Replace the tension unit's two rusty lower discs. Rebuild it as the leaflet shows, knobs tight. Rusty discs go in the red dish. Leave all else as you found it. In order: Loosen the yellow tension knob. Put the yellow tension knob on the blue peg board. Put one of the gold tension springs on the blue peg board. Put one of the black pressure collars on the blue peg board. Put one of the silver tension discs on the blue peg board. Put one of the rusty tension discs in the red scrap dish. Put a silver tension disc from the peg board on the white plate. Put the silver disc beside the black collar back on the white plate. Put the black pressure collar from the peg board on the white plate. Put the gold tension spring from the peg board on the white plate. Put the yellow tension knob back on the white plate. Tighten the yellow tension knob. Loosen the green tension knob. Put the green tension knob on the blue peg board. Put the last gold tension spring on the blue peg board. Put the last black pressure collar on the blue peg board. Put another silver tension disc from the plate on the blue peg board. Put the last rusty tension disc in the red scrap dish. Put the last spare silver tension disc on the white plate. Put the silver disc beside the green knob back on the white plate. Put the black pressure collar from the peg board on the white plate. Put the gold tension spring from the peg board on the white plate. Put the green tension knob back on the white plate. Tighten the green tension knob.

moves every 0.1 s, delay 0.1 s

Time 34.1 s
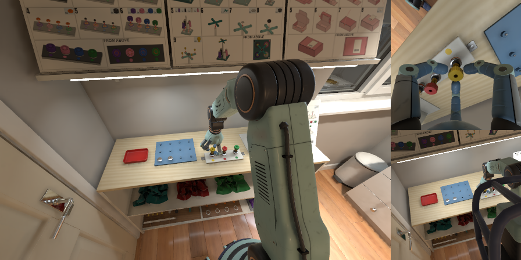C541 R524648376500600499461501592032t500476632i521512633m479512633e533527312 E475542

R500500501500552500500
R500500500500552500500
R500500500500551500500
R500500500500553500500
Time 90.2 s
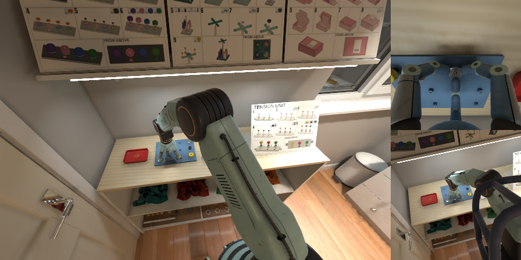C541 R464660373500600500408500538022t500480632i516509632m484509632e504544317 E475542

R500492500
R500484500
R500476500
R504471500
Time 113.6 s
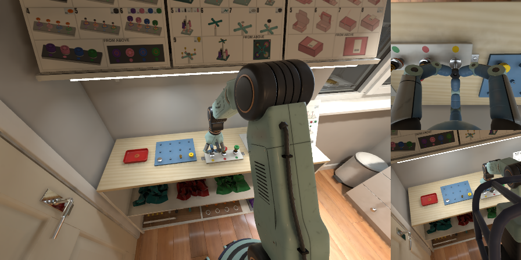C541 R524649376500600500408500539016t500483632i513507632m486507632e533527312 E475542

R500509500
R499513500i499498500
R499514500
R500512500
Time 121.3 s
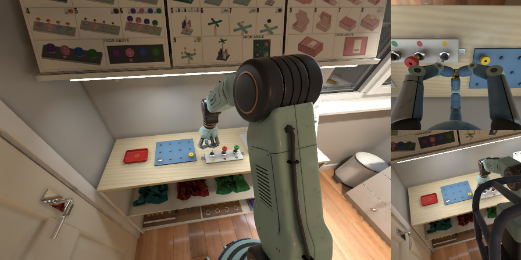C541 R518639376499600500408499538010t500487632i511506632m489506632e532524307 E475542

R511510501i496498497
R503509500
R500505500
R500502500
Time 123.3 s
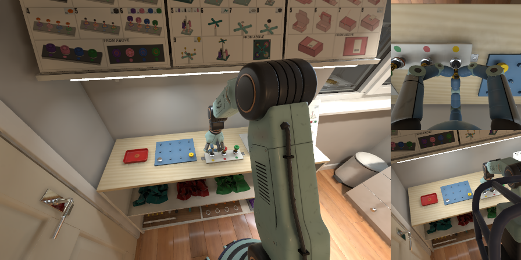C541 R524647376500600500408500538010t500487633i511506632m489506632e533527311 E475542

R500510500t500503498i497497498
R500512499
R500509500
R500506500
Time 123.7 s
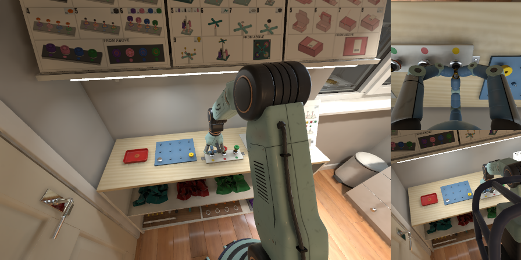C541 R524651376500600500408500538010t500487632i512506632m489506632e533528313 E475542

R500503500
hold
hold
Rt500502499i497498498m503499498
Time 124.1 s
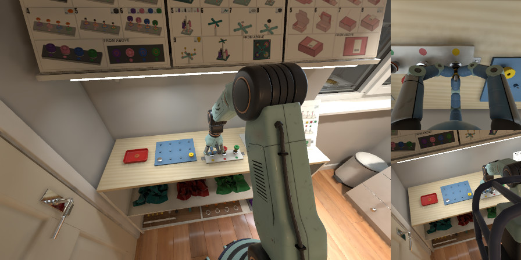C541 R524653376500600500408500538010t500487632i512506632m489506632e533529314 E475542

Rt500501499i499499499m501500499
Rt500499500i501501500m499500500
Rt500497500i503502500m497501500
Rt500495500i504502500m496502500
Rt500487500i511506500m489507500
Rt500489500i508505500m491506500
Rt500493500
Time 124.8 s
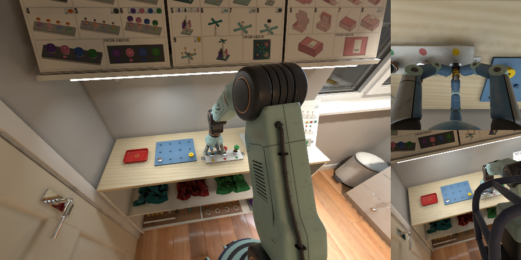C541 R524653376500600500408500538022t500481633i517509632m484509632e533529314 E475542

hold
hold
R500499500
R500494500
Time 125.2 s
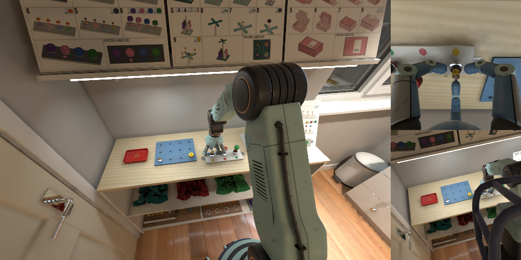C541 R524653376500600500408500538036t500473633i522512632m477513632e533529314 E475542

R500487500
R499477500
R496471500
R485475500
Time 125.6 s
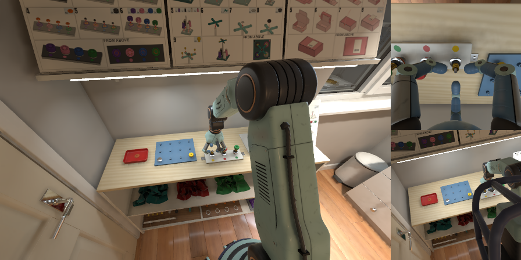C541 R524645376500600500408500538036t500473633i522513632m477513632e533526311 E475542

R473484500
R461492501
R453498501
R451506500
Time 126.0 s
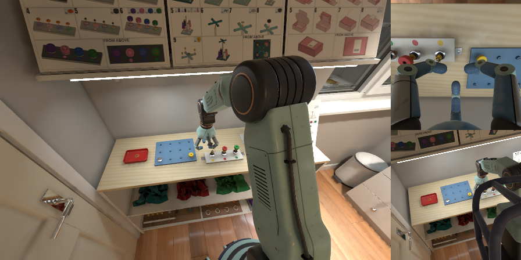C541 R510639376500600500408500538036t500473633i522513632m477513632e529525308 E475542

R457513500
R471521500
R485525500
R494521500
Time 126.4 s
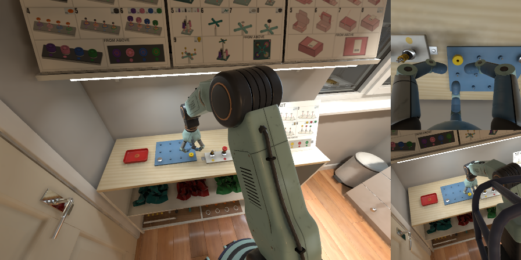C541 R495646376501600500408501538036t500473633i522513632m477513632e521530312 E475542

R499513500
R500506500
hold
R500501500
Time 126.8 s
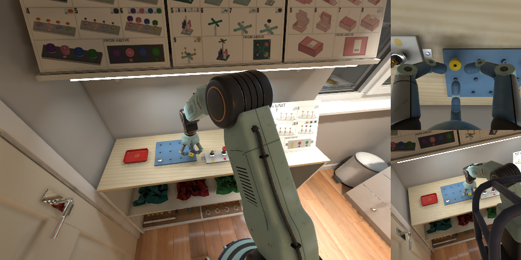C541 R494651377500600500408500538036t500473633i522513632m477513632e519533315 E475542

hold
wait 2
R501505500
R501510500
R500514500
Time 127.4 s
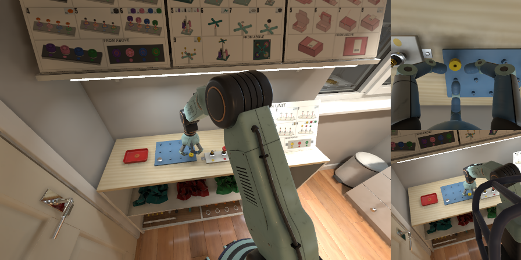C541 R494652377500600500408500538036t500473633i522513632m477513632e519533315 E475542

R500515500
R500513500
R500509500
R500505499
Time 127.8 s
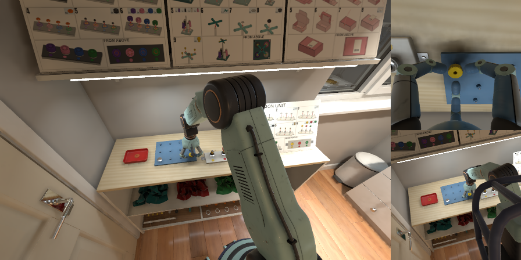C541 R494658377500600500408500538036t500473633i522513632m477513632e518536317 E475542

hold
hold
hold
Rt500506500i496498500m504498500
hold
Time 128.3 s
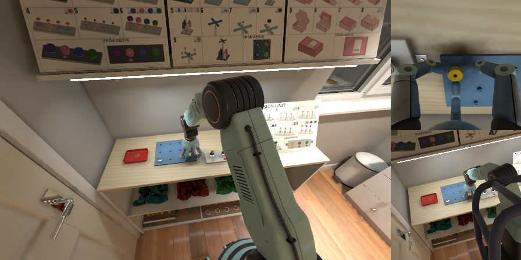C541 R494659376500600500408500538036t500474633i522512632m477513632e518536318 E475542

Rt500506500i496498500m504498500
Ri496498500m504498500
Rt500503500i496498500m504498500
Rt500498500i501500500m501499500
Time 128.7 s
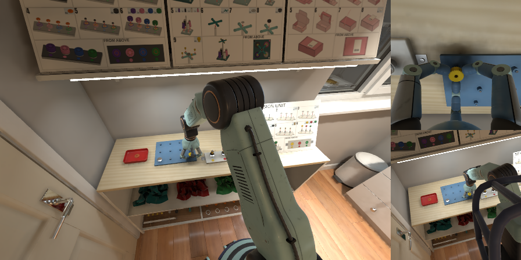C541 R494659376500600500408500538025t500480633i518510633m482511633e518536318 E475542

Rt500500498i498499498m502499498
Rt500503497i495497496m505497496
R500498500t500502499i496498498m503498498
R500493500m502499499
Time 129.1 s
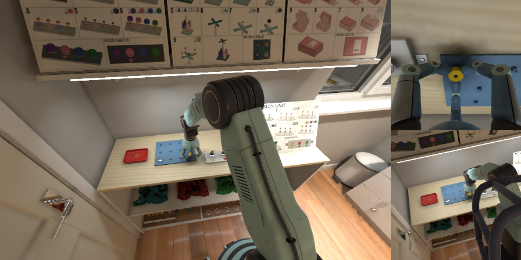C541 R494659376500600500408500538024t500480632i517510632m483510632e518536318 E475542

R500486500
R501479500500499500500
R503474500500498500500
R506471500500497500500
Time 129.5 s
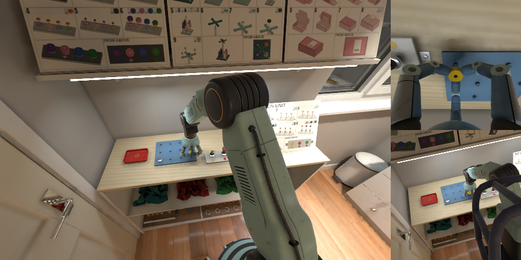C541 R494652376500600500407500537024t500480632i517510632m483510632e520532314 E475542

R514472500500497500500t500502499
R524475500500496500500
R534482500500496500500
R541491500499496500500
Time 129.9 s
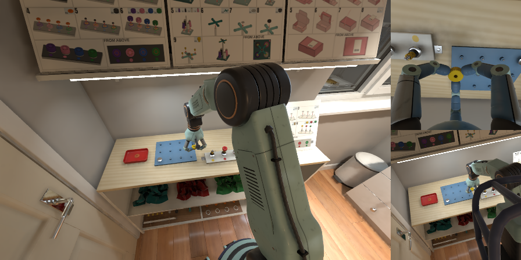C541 R502640376500600501405499532024t500480632i517510632m483510632e526526309 E475542

R542497501499496500500
R538500500500496499500
R531502500500497499500m503499499
R521507500500498499500
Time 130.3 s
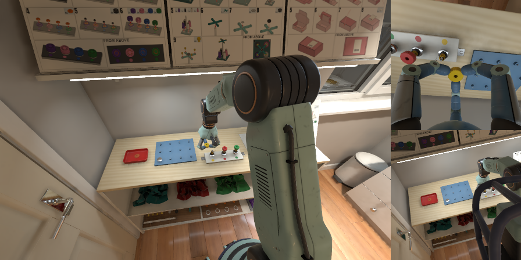C541 R517639376499600500404499527024t500480632i517510632m483510632e531524308 E475542

R513511500500498499500
R506510500
R502507500i496498498
hold
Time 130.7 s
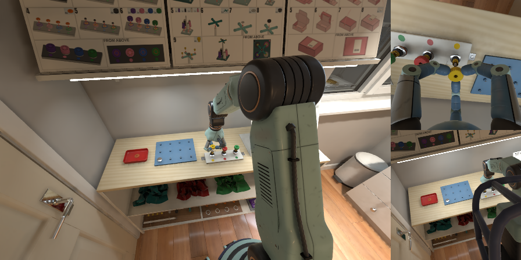C541 R524643376500600500403500525024t500480632i517510632m483510632e533525309 E475542

hold
hold
R499503500m503498498
R499507499
R500508499
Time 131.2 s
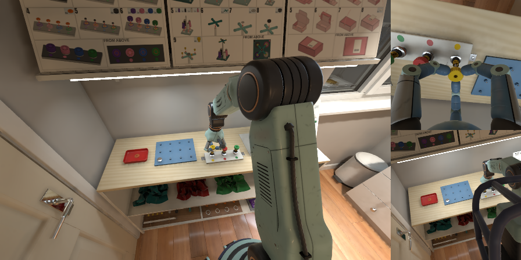C541 R524644376500600500403500525024t500480632i517509632m483510632e533526310 E475542

R500506500
R500505500
R500504500
hold
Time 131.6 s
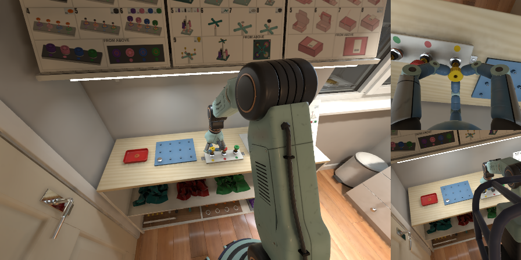C541 R524647376500600500403500525023t500480632i517509632m483509632e533526311 E475542

R500501500i498499499m503499499
hold
hold
R500500500500523501500
R500500500500545501500
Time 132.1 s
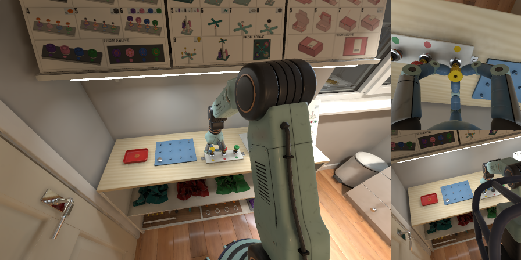C541 R524647376500600500403500525024t500480632i517509632m483509632e533527311 E475542

R500500500500554500500
R500500500499554500500t500502498i496499498
R500500500499555501500t500503498m504497498
R500501500500555501500i495499498
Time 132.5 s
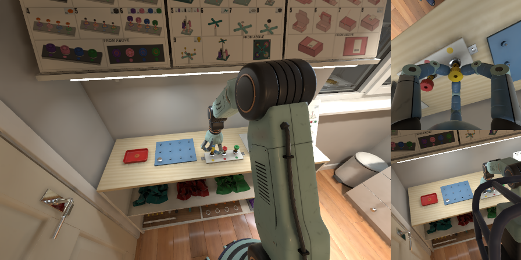C541 R524647376500600500454500589023t500480632i517509632m483510632e533527312 E475542

R500500500500555500500
R500500500500554500500
R500500500500555501500
R500500500500556501500
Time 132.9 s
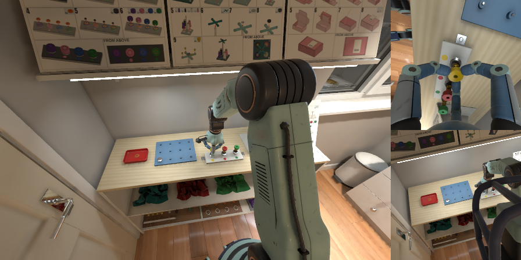C541 R524648376500600500523500597023t500480631i517509632m483510632e533527312 E475542

R500500500499556501500
R500500500499555500500
R500500500500554500500m503496498
R500500500500554500500
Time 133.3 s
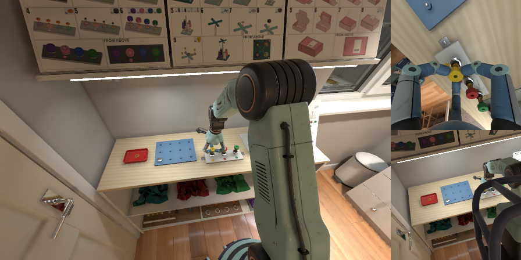C541 R524648376499600500588501548023t500480631i517509632m483510632e533527312 E475542

R500500500500555501500
R499500500500555501500
R499500500500555500500
R500500500499555500500t500502499
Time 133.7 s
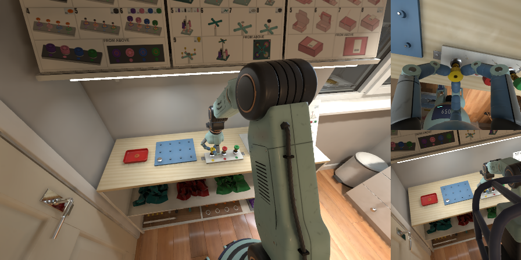C541 R524648376499600501595501469023t500480631i517509632m483510632e533527312 E475542

R499500500499554501500
R499501500500550500500
R500500500500531500500i495499498
R499500500500512500500
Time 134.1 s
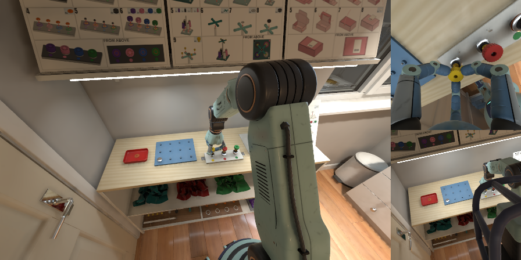C541 R524648376499600500544501410023t500480632i517509632m483510632e533527312 E475542

hold
Ri496500498
Ri497500498m503497498
Rt500501500i499500500m501499500
Rt500499500i501500500m499501500
Rt500497500i502501500m497502500
Rt500496500i503502500m497501500
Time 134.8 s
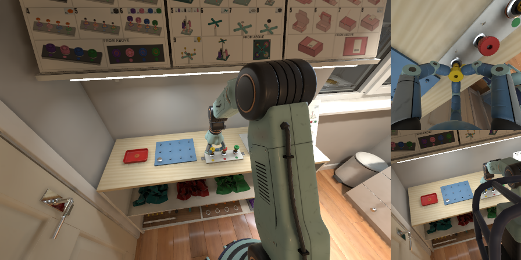C541 R524648376499600500534501406024t500480632i518510632m483510632e533527312 E475542

hold
Ri501501500
Ri501501500m499501500
R501500500500497500500
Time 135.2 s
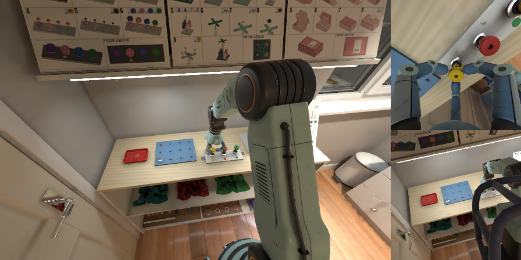C541 R524648376499600500535501406031t500476632i520511632m480511632e533527312 E475542

R501500500500479500500m499501500
R500500500500459500500
R500500500500450500500t500500501
R500500500501448500500
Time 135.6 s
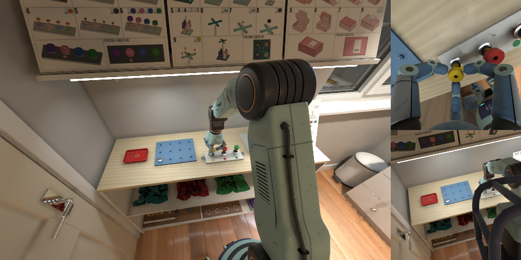C541 R524648376499600500569500428032t500476632i521512632m479512632e533527312 E475542

R500500500501448500500
R500500500501447499500
R500500500500448499500
R500500500500449500500
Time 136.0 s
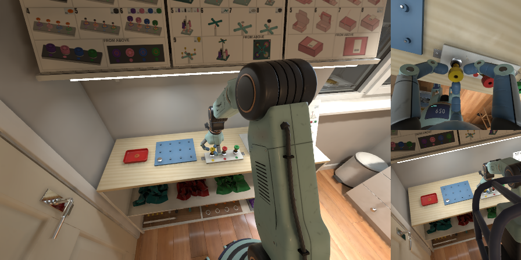C541 R524648376500600501600500498032t500476633i521512632m479512632e533527312 E475542

R500500500500449500500
R500500500500448500500
R500500500500448500500
R500500501501449500500
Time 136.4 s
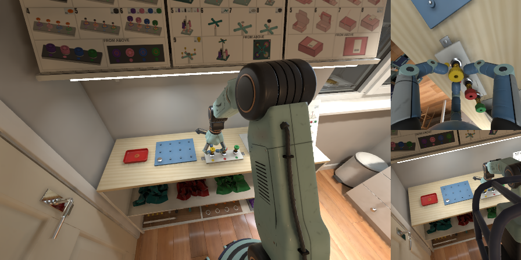C541 R524648376499600500566501575032t500476633i521512632m479512632e533527312 E475542

R500500501501449499500
R500500500500449499500
R500500500500449500500
R500500500500449500500
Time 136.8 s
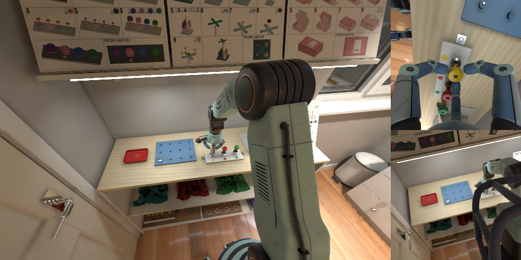C541 R524648376500600500504500600032t500476633i521512632m479512632e533527312 E475542

R500500500500448499500
R500500500501448499500
R500500500501448500500
R500500500500448500500
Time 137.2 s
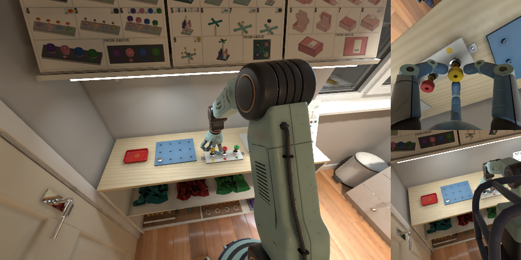C541 R524648376500600501433499574032t500476633i521512632m479512632e533527312 E475542

R500500500500448499500
R500500500500449499500
R500500500500448500500
R500500500500449500500
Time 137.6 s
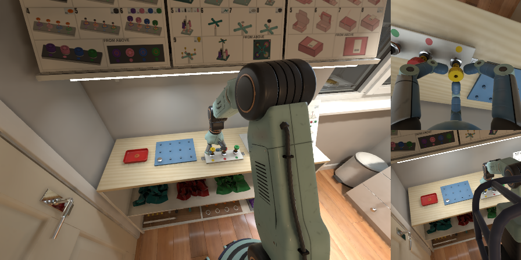C541 R524648376500600500400500495032t500476633i521512632m479512632e533527312 E475542

R500500500501449500500
R500500500501448499500
R500500500501448499500
R500500500500448500500
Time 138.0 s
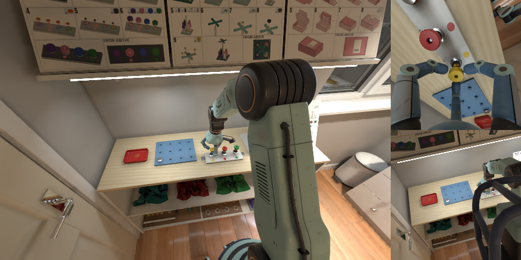C541 R524648376500600501426500433032t500476633i521512632m479512632e533527312 E475542

R500500499500449500500
R500500500500453499500
R500499500500469499500
R500500500
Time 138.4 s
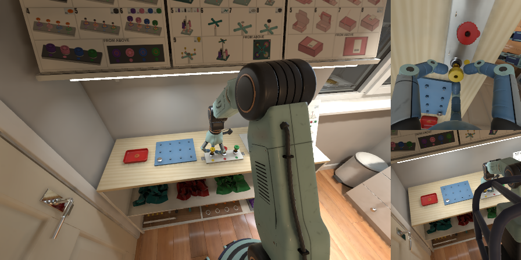C541 R524648376500600500488500401032t500476633i521512632m479512632e533527312 E475542

hold
hold
Rt500505500i496498501m504498501
hold
Rt500505500i496498500m504497500
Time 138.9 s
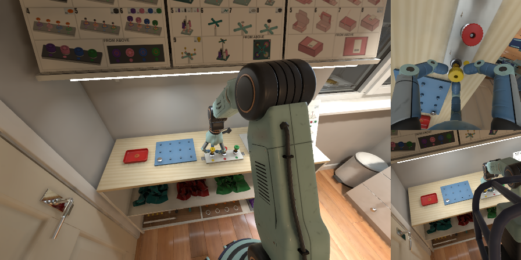C541 R524648376500600500492500400031t500477633i520512632m480512632e533527312 E475542

Rt500501500i495497500m505497500
Rt500500499i498499499m502498499
Rt500502497i495497496m505497496
Rt500506496i492495494m508495494
Ri491495494m509495494
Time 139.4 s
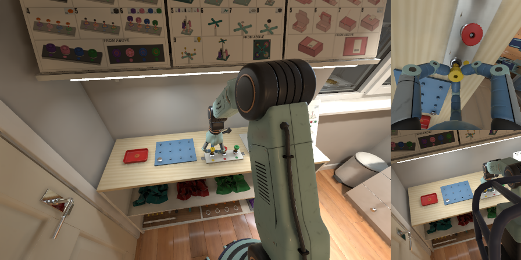C541 R524648376500600500491500400023t500480632i517509633m483510633e533527312 E475542

R500499500500503501500
R500499500500521501500
R500499500500541500500
R500499500500550500500
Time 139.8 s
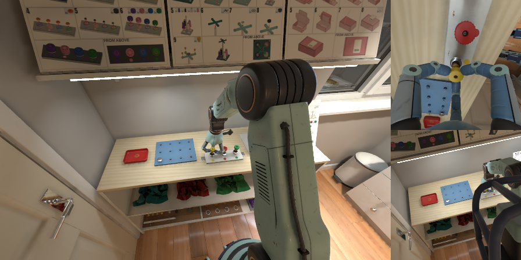C541 R524648376499600500470500405022t500481632i517509632m484510632e533527312 E475542

R500499500500551500500
R500499500500552500500
R500499500499553501500
R500499500499552501500
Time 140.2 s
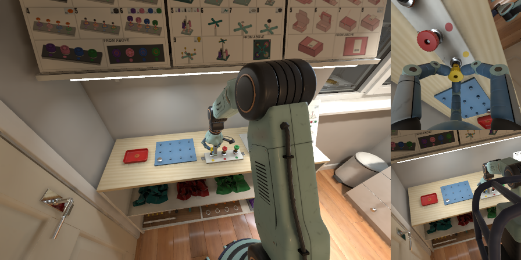C541 R524648376500600500408500461022t500481632i517508632m484510632e533527312 E475542

R500500500500553500500
R500499500500551500500
R500499500500552501500
R500500500500552501500
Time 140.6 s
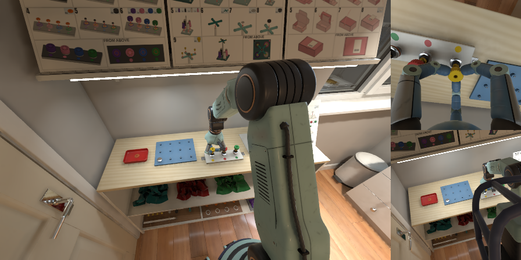C541 R524648376500600500404500528022t500481632i517508632m484510632e533527312 E475542

R500499500499552501500
R500499500499551501500m507494495
R500500500500552500500
R500499500500552500500
